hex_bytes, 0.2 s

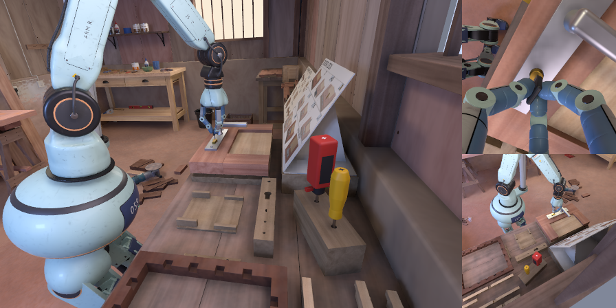R -72 293 853, -4 100 2, 99 4 -15, 2, tips 0 -13 147, 6 3 146, -6 3 146. Base. Camera 417, -2 42 91, 100 6 0

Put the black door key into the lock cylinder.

7FF804857800800800FFF800800800800800800800800800800800800
